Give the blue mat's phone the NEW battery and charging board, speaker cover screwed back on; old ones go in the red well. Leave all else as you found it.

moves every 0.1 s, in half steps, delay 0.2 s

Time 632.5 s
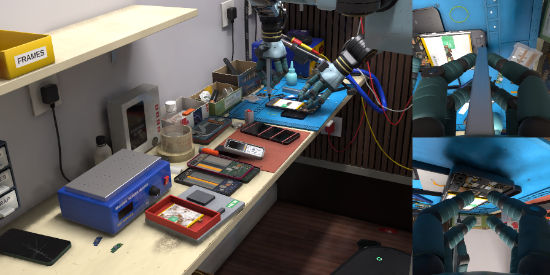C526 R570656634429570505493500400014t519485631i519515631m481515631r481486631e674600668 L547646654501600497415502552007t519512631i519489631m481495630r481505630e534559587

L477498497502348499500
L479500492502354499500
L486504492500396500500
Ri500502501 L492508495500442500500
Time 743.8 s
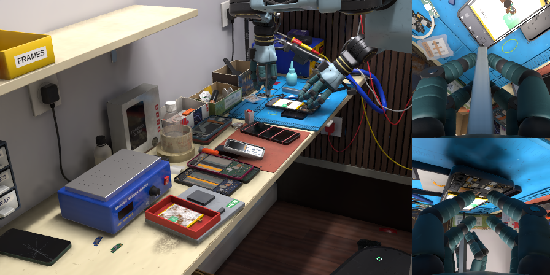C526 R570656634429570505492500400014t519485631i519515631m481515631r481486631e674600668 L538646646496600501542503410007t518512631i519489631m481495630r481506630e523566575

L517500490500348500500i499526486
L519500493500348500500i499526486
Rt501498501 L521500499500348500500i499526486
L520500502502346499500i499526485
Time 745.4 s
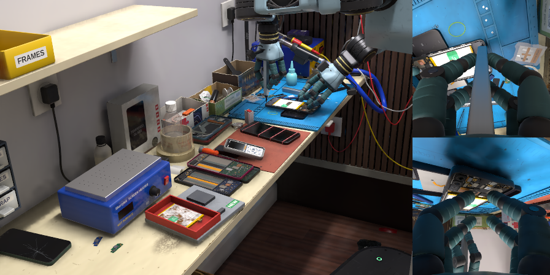C526 R570656634429570505492500400014t519485631i519515631m481515631r481486631e674600668 L545646650503600500428502569007t519512631i519489631m481495630r481506630e527569579

L478500502502348499500i499526485
L478500499500346500500i499526485
L481500495500354500500i499526485
L487504494500396500500i499526485
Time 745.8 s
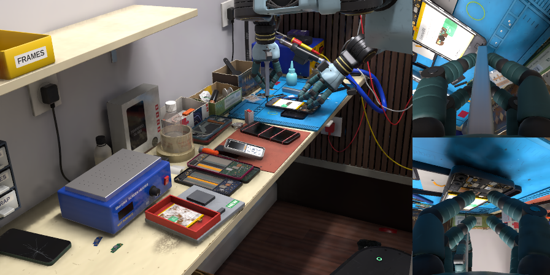C526 R570656634429570506492500400014t519485631i519515631m481515631r481486631e674600668 L542646652502600503401502489007t519512631i519489631m481495630r481506630e526568578

L493508497500444500500
L498514497
L499518498500494500500
hold
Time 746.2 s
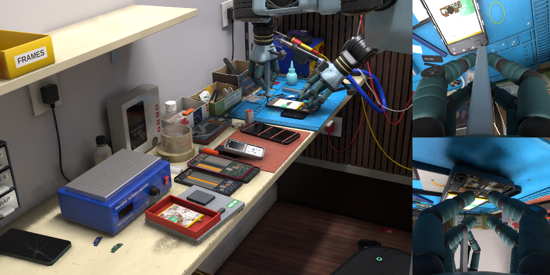C526 R570656634429570506492500400014t519485631i519515631m481515631r481486631e674600668 L539647651500600503422502438007t519512631i519489631m481495630r481506630e525569577

Rt501497500
L499512498
Rt501497501
Ri500504502
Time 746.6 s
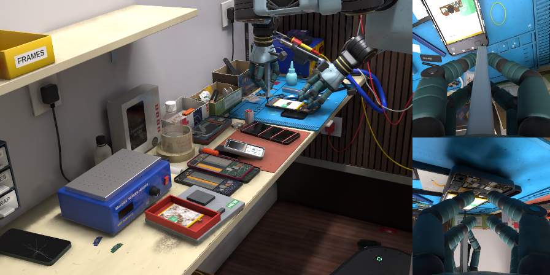C526 R570656634429570506492500400014t519485631i519515631m481515631r481486631e674600668 L539648651500600503423502436007t519513631i519490631m481495630r481506630e526569577

hold
Rt501498501 L500512500500514500500
Ri500504502 L503510501500536500500
L507510503500570500500
L513510502501604502500
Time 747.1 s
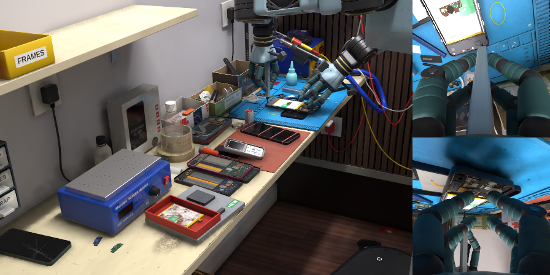C526 R570656634429570506492500400014t519485631i519515631m481515631r481486631e674600668 L539648651500600503421502439007t519513631i519490631m481495630r481506630e526570577

L519510500501630502500
L521510499500644500500
L520510495500648500500
Rt501499501i500505502 L520510490500650500500
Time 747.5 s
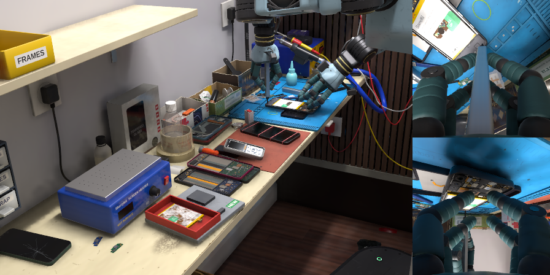C526 R570656634429570505492500400014t519485631i519515631m481515631r481486631e674600668 L542648652502600503400502492007t519513631i519490631m481495630r481506630e527570578

L518510487502650499500
L516510483500650500500
L512510481500650500500
L508510479500650500500
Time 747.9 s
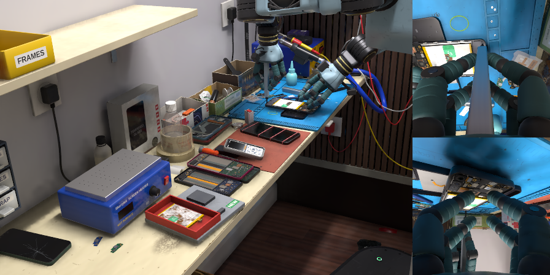C526 R570656634429570506492500400014t519485631i519515631m481515631r481486631e674600668 L545648650503600500428502569007t520513631i519490631m481495630r481506630e527570579

L503510477499650498500
L498510478499650498500
L494510478499650498500
L488510479499650498500
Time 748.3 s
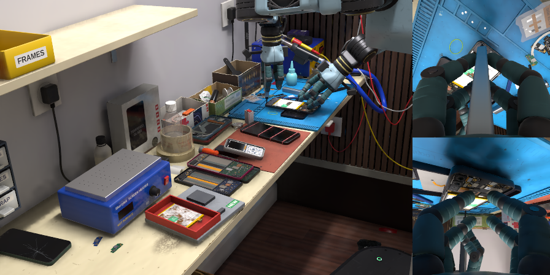C526 R570656634429570506492500400014t519485631i519515631m481515631r481486631e674600668 L546648646501600497504503600007t520512630i519489631m481495630r481506630e527569579

L484510482499650498500
L482510485499650498500e491488494
L479512489499650498500e492490491
L477512493499650498500
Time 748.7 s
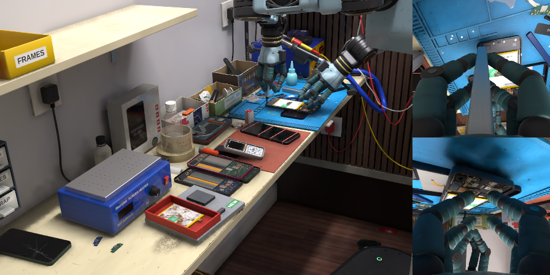C526 R570656634429570506492500400014t519485631i519515631m481515631r481486631e674600668 L544648643499600497577503563007t519512630i519489631m481495630r481506630e525568577

L475512497499650498500
L478512502498650501500
L480512505498648501500
L480512510498648501500
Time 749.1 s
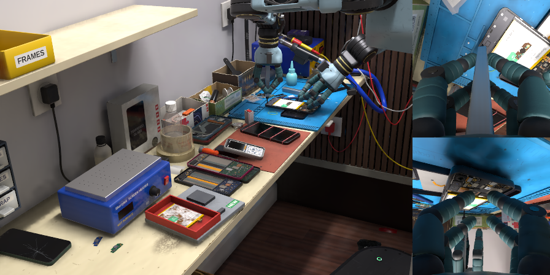C526 R570656634429570506492500400014t519485631i519515631m481515631r481486631e674600668 L540648643497600499599503484007t519513630i519490631m481495630r481506630e524566576

L482512513498650501500t499485494i501526485
L486512516498650501500
L490512515498638501500
L496512512497614502500
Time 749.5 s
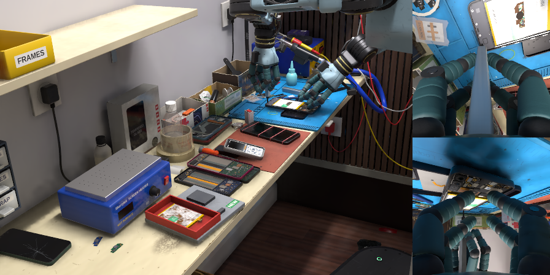C526 R570656634429570506492500400014t519485631i519515631m481515631r481486631e674600668 L538648645497600502554503416007t519512630i519489631m481495630r481506630e523566575

L498508508497582502500i501526485
L499500503i501527485
Ri500504502 L500496496498508501500t499486494i501527485
L499492491498472501500i501527485
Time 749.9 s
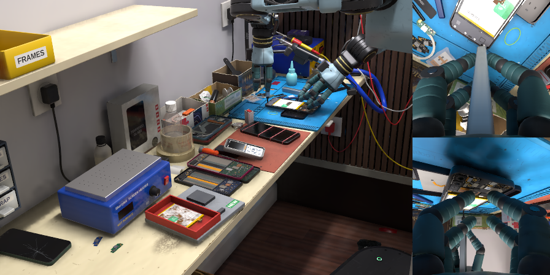C526 R570656634429570505492500400014t519485631i519515631m481515631r481486631e674600668 L537648648498600503496503400007t519512631i519489631m481495630r481506630e524566576

L501490486498432501500i501527485
Rt501498501 L503492482498394501500t500486494i501527485
L508494483500366500500i501527485
L516498488500354500500i501527485
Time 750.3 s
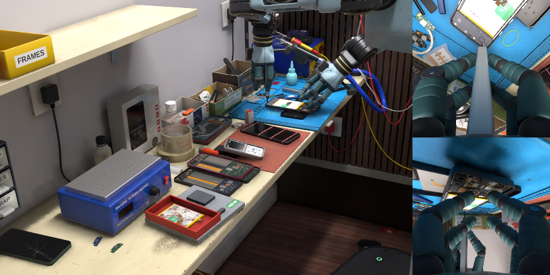C526 R570656634429570505492500400014t518485631i519515631m481515631r481486631e674600668 L537647647497600502515502401007t518512631i519489631m481495630r481506630e523566575

L523498495500348500500i501527484e509498511
L528500504500348500500i501527484e515500517
L530500510500346500500i501527484e519502524
L533502515500346500500i501526485
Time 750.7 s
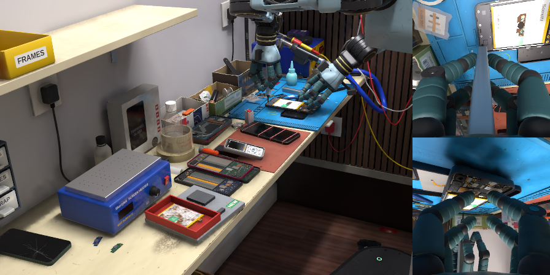C526 R570656634429570505492500400014t518485631i519515631m481515631r481486631e674600668 L539646645496600499583502444007t518513631i519489631m481495630r481506630e524565576

L534502517501346502500
L533500520503348501500i501527484
L531500523503348501500
L527500528502348499500
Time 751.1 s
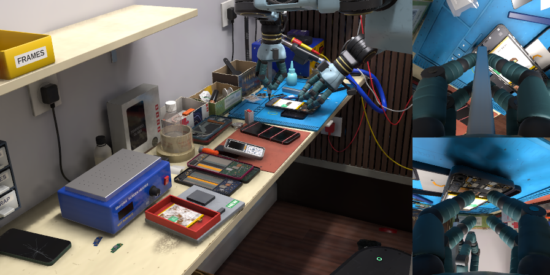C526 R570656634429570505492500400014t518485631i519515631m481515631r481486631e674600668 L545646647498600496596503528007t518513631i519489631m481495630r481506630e527566579

L523502533502346499500
L518502538500346500500
L515500540500346500500
Rt501498500 L512500539500348500500
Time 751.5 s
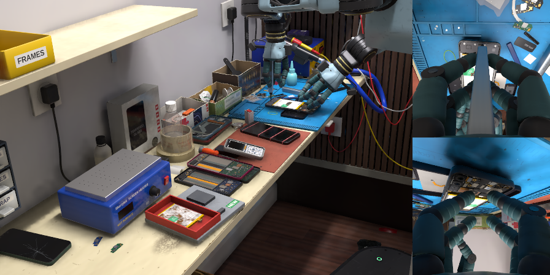C526 R570656634429570505492500400014t518485631i519515631m481515631r481486631e674600668 L550647652501600497540502592007t518513631i519489631m481495630r481506630e531568583

L508500537501348502500
L502500534501348502500
L494498529503346501500
L487498522503346501500
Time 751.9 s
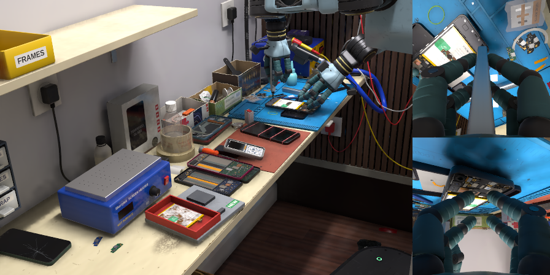C526 R570656634429570505492500400014t519485631i519515631m481515631r481486631e674600668 L552647658503600499455503589007t518513631i519489631m481495630r481506630e536570587

L481500511503346501500
L477500505502346499500
Rt501499501 L477500497502348499500
L478498495502348499500
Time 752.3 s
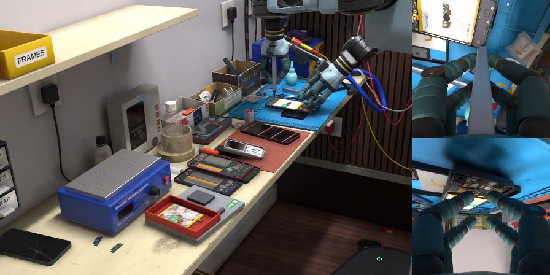C526 R570656634429570505492500400014t519485631i519515631m481515631r481486631e674600668 L550647662502600502402502521007t518513631i519489631m481495630r481506630e538570588

L484500493500374500500
L490504495500420500500
L495510496500462500500
L498514497
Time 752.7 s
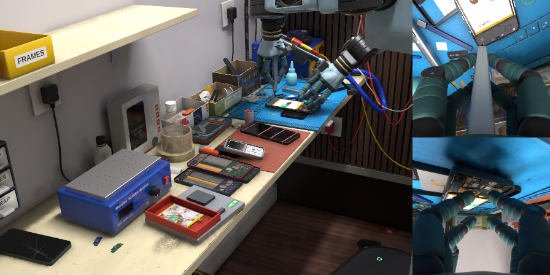C526 R570656634429570505492500400014t519485631i519515631m481515631r481486631e674600668 L547647662500600504417502444007t518513631i519489631m481495630r481506630e536570587

Ri500504501 L499514498
hold
hold
hold
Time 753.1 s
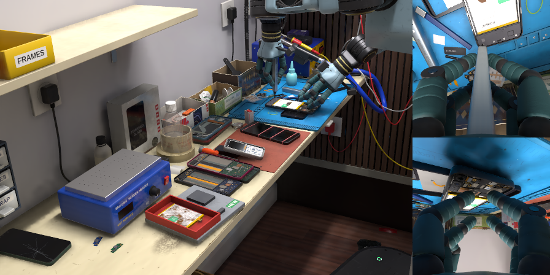C526 R570656634429570505492500400014t519485631i519515631m481515631r481486631e674600668 L546648662499600504423502436007t518513631i519490631m481495630r481506630e536570587

L498502497
L498494497
L498492497
hold
L499498498
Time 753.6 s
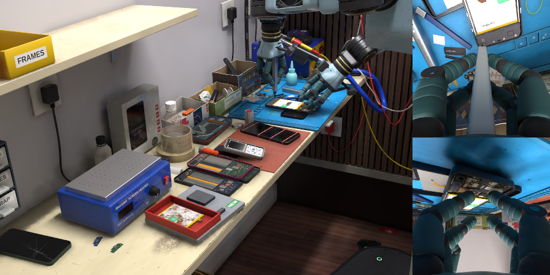C526 R570656634429570506492500400014t519485631i519515631m481515631r481486631e674600668 L546647662500600504423502436007t518513631i519490631m481495630r481506630e536570587

L499504498
L499510498
L499514498
Ri500503502 L499512498
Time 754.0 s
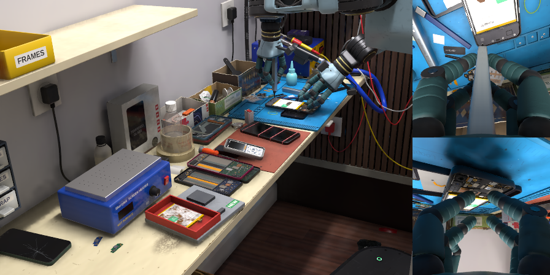C526 R570656634429570506492500400014t519485631i519516631m481515631r481486631e674600668 L546647662499600504423502436007t518513631i519490631m481495630r481506630e536570587

Rt501498501
hold
hold
L503510501501524502500
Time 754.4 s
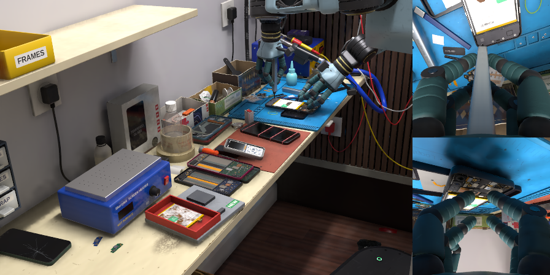C526 R570656634429570506492500400014t519485631i519515631m481515631r481486631e674600668 L546648662500600504423502437007t518513631i519490631m481495630r481506630e536570587

L507510503501550502500
L512512504501588502500
L515512505500618500500
L520512502500638500500
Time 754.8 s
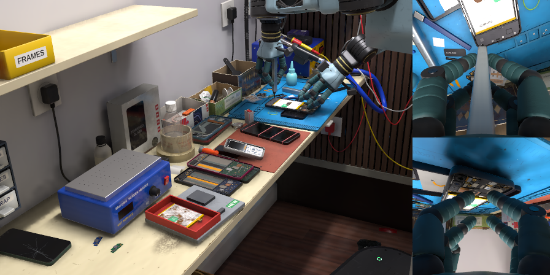C526 R570656634429570506492500400014t519485631i519515631m481515631r481486631e674600668 L547648662500600504416502445007t518513631i519490631m481495630r481506630e536570587

Ri500503501 L520510497500646500500
L520510495500648500500
L517510490502648499500
L517512485502650499500
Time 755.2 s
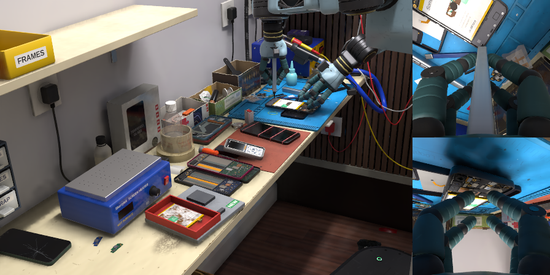C526 R570656634429570505492500400014t519485631i519515631m481515631r481486631e674600668 L550648663502600503401502513007t518513631i519490631m481495630r481506630e538571588

L513512483500650500500
L509512480500650500500
L504512479500648500500
L498512478500648500500
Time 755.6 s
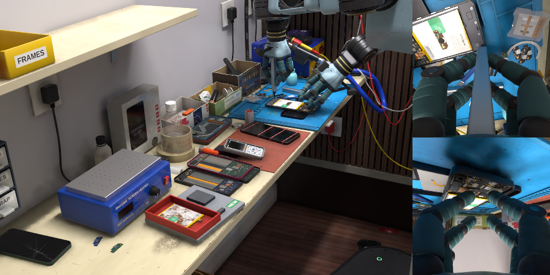C526 R570656634429570506492500400014t519485631i519515631m481515631r481486631e674600668 L553648660504600500444502583007t518513631i519490631m481495630r481506630e539571588

L494512478499648498500
L489510478499650498500
L486510481499650498500
L482510483499650498500
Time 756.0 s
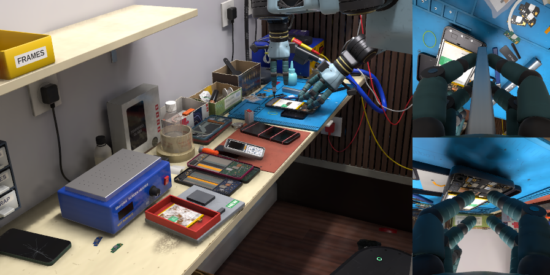C526 R570656634429570506492500400014t519485631i519515631m481515631r481486631e674600668 L553648657502600497524503597007t518513631i519490631m481495630r481506630e537571588

L479510485499648498500
L478510490500648500500
Rt501499500 L478510495500648500500
L478510499498650501500
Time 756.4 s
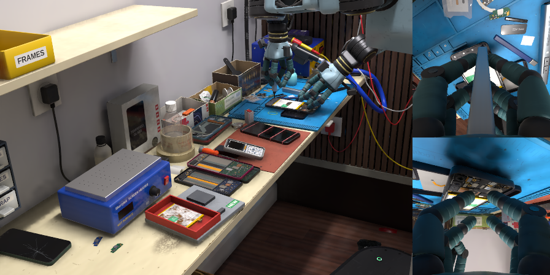C526 R570656634429570506492500400014t519485631i519515631m481515631r481486631e674600668 L550648654499600496589503546007t518513631i519490631m481495630r481506630e535570586

L479510504498650501500i499526485
L479510508498650501500
L481510511498648501500
L485510514497648502500
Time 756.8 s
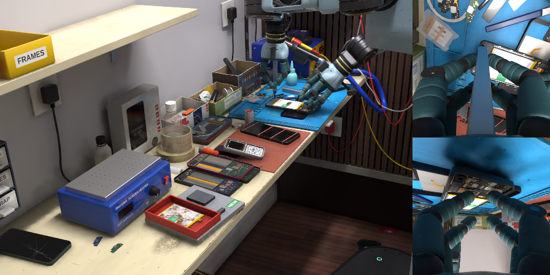C526 R570657634429570506492500400014t519485631i519515631m481515631r481486631e674600668 L547648654496600499593503464007t518513631i519490631m481497629r481505629e533569585

L489510516497644502500
L493510516497626502500
L496508512498600501500
L499502505498562501500
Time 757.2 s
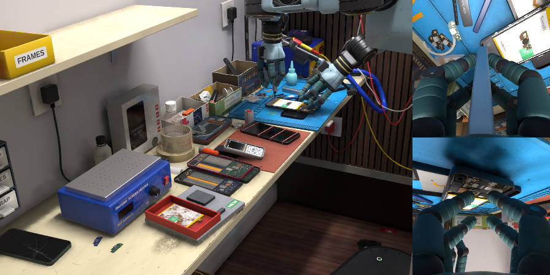C526 R570656634429570505492500400014t519485631i519515631m481515631r481486631e674600668 L544648657496600502535503407007t518513631i519490631m481496630r481506630e533569585

Rt501499501 L497496499498528501500
L499492494498488501500
L498490489500452500500
L503490486501410502500e496486500
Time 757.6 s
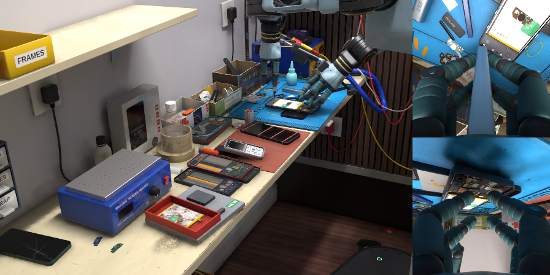C526 R570656634429570505492500400014t519485631i519515631m481515631r481486631e674600668 L544647659497600503492502400007t518513631i519490631m481496630r481506630e534569586

Ri500502501 L506494482501378502500
L509498480500358500500
L513500483500350500500
L516502483500348500500
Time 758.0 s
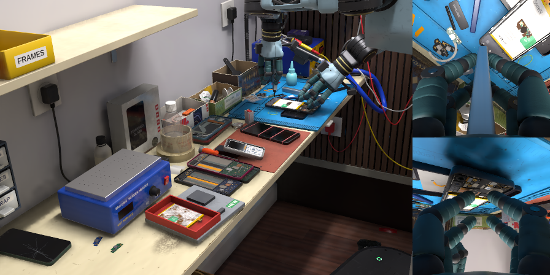C526 R570656634429570506492500400014t519485631i519515631m481515631r481486631e674600668 L544646657495600501533503406007t518513631i519490631m481496630r481506630e533567585

L519502489500348500500i499526485
L521502492502348499500i499526485
Ri500501501 L521500496502346499500i499526485
L520500502502346499500i499526485
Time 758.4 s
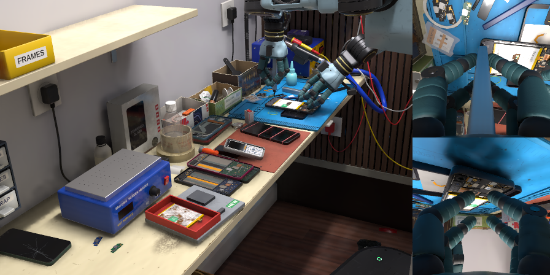C526 R570656634429570506492500400014t519485631i519516631m481515631r481486631e674600668 L546646654496600497593503464007t518513631i519490631m481496630r481506630e533567585

L519500507500346500500i499526485
Rt501498501 L518500510500348500500i499526485
L516500514500348500500i499526485
L512500516500348500500i498526485
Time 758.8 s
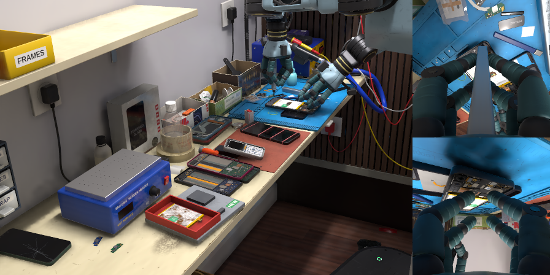C526 R570656634429570506492500400014t519485631i519515631m481515631r481486631e674600668 L550646654500600496587502549007t518513631i519490631m481496630r481506630e534568586

L505500520500346500500i498526485
L501500521500346500500t501485493i498526485
L497500523501346502500i498526485
L493498519503348501500i498526485
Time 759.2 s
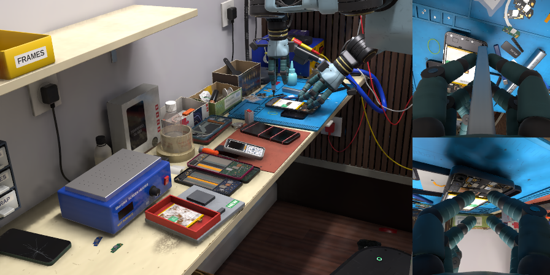C526 R570656634429570506492500400014t519485631i519515631m481515631r481486631e674600668 L553646657503600497519503598007t518513631i519490631m481496630r481506630e536570587

L489498516503348501500i498526485
L482498513502348499500i498526485
L480498510502346499500i498526485
L480500505500346500500i499526485e499492503
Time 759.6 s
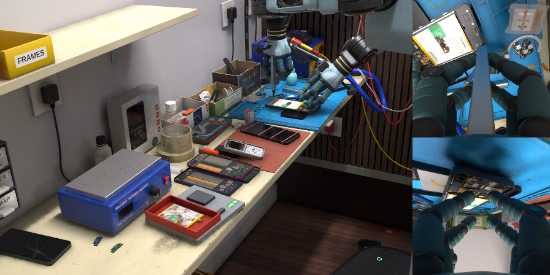C526 R570656634429570506492500400014t519485631i519515631m481515631r481486631e674600668 L552646661503600501436502577007t519513631i519490631m481496630r481506630e537570588

L478500502500346500500i499526485
Ri500501501 L480500498500348500500i499526485
L481500493502356499500i499526485
L488504491502396499500
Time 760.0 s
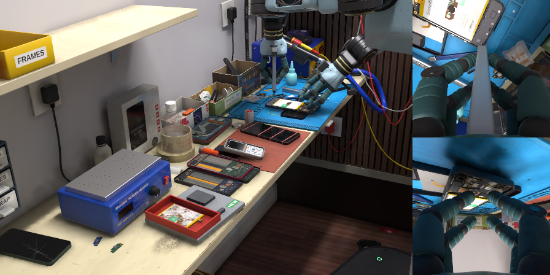C526 R570656634429570506492500400014t519485631i519515631m481515631r481486631e674600668 L549646663501600504400501500007t519513631i519490631m481496630r481506630e537569588

L491508494500442500500
L496514498
Ri500501501 L499516498
L500514500
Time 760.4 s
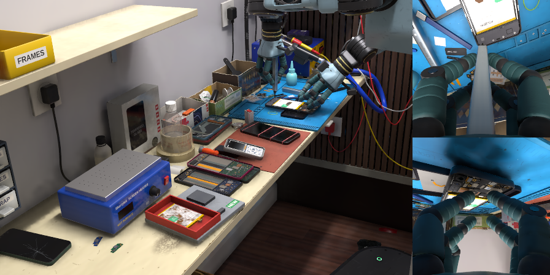C526 R570656634429570506492500400014t519485631i519515631m481515631r481486631e674600668 L546647662499600504421502439007t519513631i519490631m481496630r481506630e536568587

hold
hold
hold
L502512499503524501500
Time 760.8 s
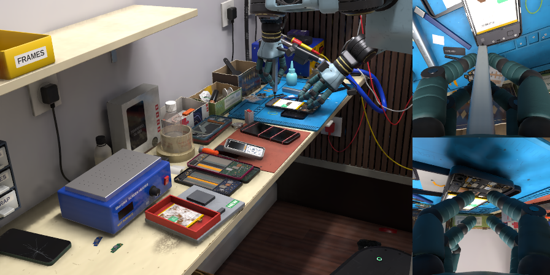C526 R570656634429570506492500400014t519485631i519515631m481515631r481486631e674600668 L546648662499600504423502436007t519513631i519490631m481496630r481506630e537569588

L505512501503552501500
L510514505500590500500
L515514502500618500500
L519514500500638500500
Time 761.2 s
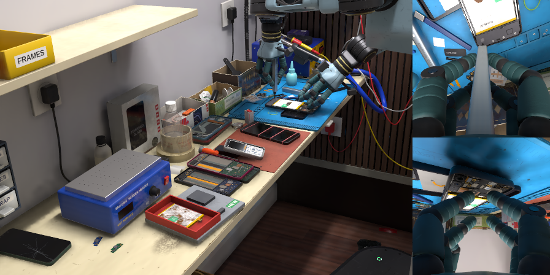C526 R570656634429570506492500400014t519485631i519515631m481515631r481486631e674600668 L547648662500600504417502445007t519513631i519490631m481496630r481506630e536569587

L520512497501646502500
L519512493501650502500
Rt501499500 L516512488502650499500
L514512484502650499500
